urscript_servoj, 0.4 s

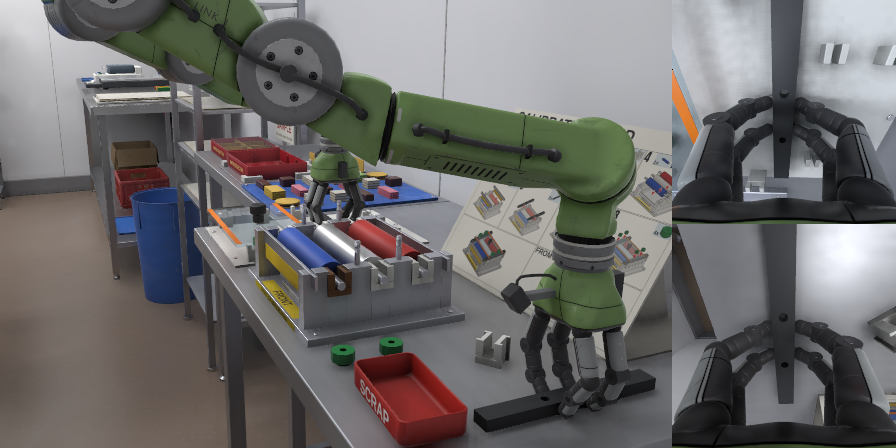R joints 22 36 12 31 151 95 39, 582 -404 2, 0 0 -100, 1 100 0, 21, tips 19 -19 146, 18 19 146, -18 19 146, -18 -18 146. L joints 12 27 26 27 151 96 -42, 598 307 8, 0 0 -100, 100 -1 0, 23, tips 18 18 146, 18 -20 146, -18 -20 146, -18 18 146. Torso joints 844. Base. Camera 98 -925 381, 36 89 -27, 93 -38 0
servoj([0.3906, 0.6235, 0.2172, 0.5457, 2.6405, 1.6590, 0.6893]) # right
rq_move(212) # right
set_thumb([0.019, -0.019, 0.146]) # right
set_index([0.018, 0.019, 0.146]) # right
set_middle([-0.018, 0.019, 0.146]) # right
set_ring([-0.018, -0.018, 0.146]) # right
servoj([0.2075, 0.4693, 0.4619, 0.4720, 2.6285, 1.6839, -0.7286]) # left
rq_move(209) # left
set_thumb([0.018, 0.018, 0.146]) # left
set_index([0.018, -0.020, 0.146]) # left
set_middle([-0.018, -0.020, 0.146]) # left
set_ring([-0.018, 0.018, 0.146]) # left
set_torso([0.844])
set_base([0.000, 0.000, 0.0000])

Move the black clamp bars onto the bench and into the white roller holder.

servoj([0.3900, 0.6305, 0.2097, 0.5392, 2.6429, 1.6532, 0.6927]) # right
rq_move(188) # right
set_thumb([0.019, -0.026, 0.146]) # right
set_index([0.018, 0.027, 0.146]) # right
set_middle([-0.018, 0.027, 0.146]) # right
set_ring([-0.018, -0.027, 0.146]) # right
servoj([0.2071, 0.4719, 0.4592, 0.4703, 2.6284, 1.6825, -0.7272]) # left
rq_move(179) # left
set_thumb([0.018, 0.026, 0.147]) # left
set_index([0.018, -0.027, 0.146]) # left
set_middle([-0.018, -0.027, 0.146]) # left
set_ring([-0.018, 0.031, 0.146]) # left
set_base([0.000, 0.000, -0.0001])
